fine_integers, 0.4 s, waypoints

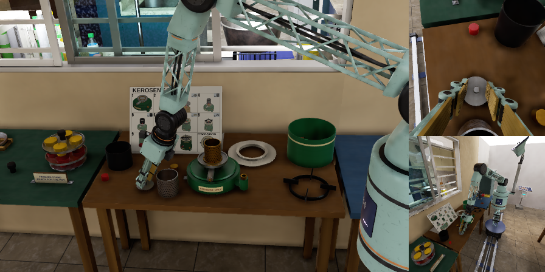R 885 -362 41, 42 -18 -89, -38 -92 0, 42. Base. Camera 439 1021 1041, 13 -86 -50, -99 -12 -5
88486,-36228,4093,29107,-5801,6963,4233,0,0,0

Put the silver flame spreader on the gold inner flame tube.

88478,-36227,4099,29111,-6016,6884,937,56,11,2
